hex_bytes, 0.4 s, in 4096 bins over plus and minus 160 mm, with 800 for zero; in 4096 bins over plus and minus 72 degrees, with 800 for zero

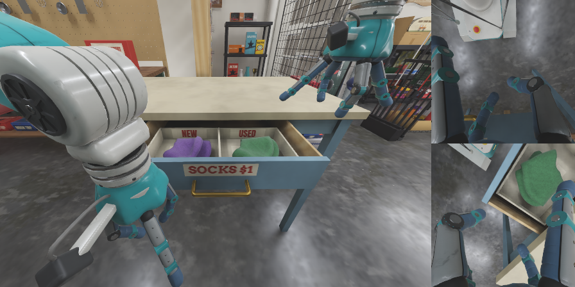R 230 96 283, 0 100 1, 19 -1 98, 70, tips 0 -42 123, 91 0 113, 0 42 123, -92 0 113. L -107 247 122, -1 100 0, -77 -1 -64, 22, tips 0 18 123, 92 0 112, 0 -18 123, -96 0 109. Base. Head 0 34. Camera 284, 0 57 82, 100 0 0

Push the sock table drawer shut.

80080080080080080072480080080080080080080080080080C80080A7857A17F6800800800D31800800800800800800800800800800800800800800800800800
